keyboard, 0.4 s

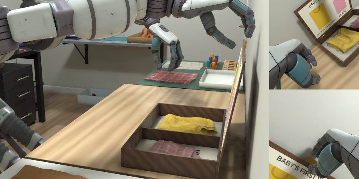R 284 105 913, 61 77 -19, 74 -64 -23, 32, tips 21 32 153, 30 84 154, 6 84 155. L 121 263 1286, 0 100 0, -85 0 53, 28, tips 22 -34 153, 30 -82 154, 5 -82 154. Base. Camera 438, 0 27 96, 100 0 0

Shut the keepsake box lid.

R> d5 f1 s2 L> x1
